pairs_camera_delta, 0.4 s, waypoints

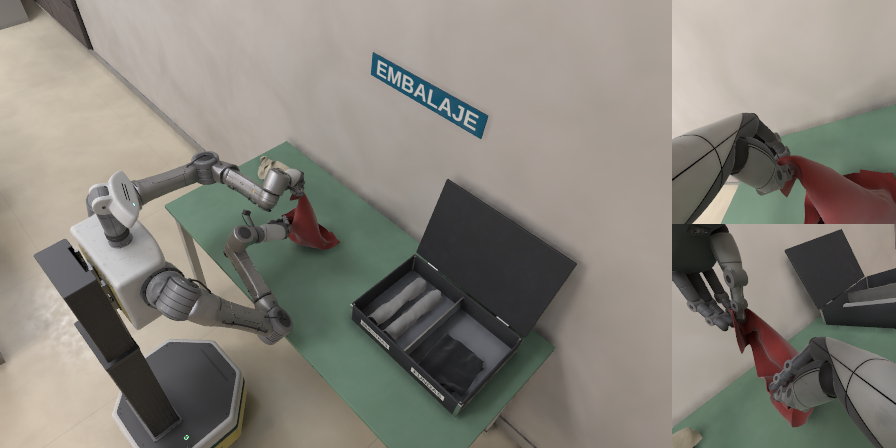R -210 -12 1946, 12 -30 95, 99 13 -8, 0, tips 18 48 134, 30 54 136, 6 53 136, -11 51 132. L -146 -120 1882, 3 53 85, -31 81 -49, 0, tips 18 -47 132, 24 -60 135, 6 -58 134, -11 -54 131. Base. Camera 1603, 2 -67 -75

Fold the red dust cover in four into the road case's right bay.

R: position x=+0 y=+0 z=+0 thumb thumb_x=+3 thumb_y=+28 thumb_z=-13 index index_x=-9 index_y=-16 index_z=-7 middle middle_x=+0 middle_y=-10 middle_z=-6 ring ring_x=+0 ring_y=+0 ring_z=+0 | L: position x=+0 y=+0 z=+0 grip=+25 thumb thumb_x=-3 thumb_y=+19 thumb_z=+2 index index_x=+0 index_y=-14 index_z=+0 middle middle_x=+0 middle_y=-16 middle_z=+1 ring ring_x=+0 ring_y=-20 ring_z=+1 | base forward=+0 left=+0 turn_left=+0.0
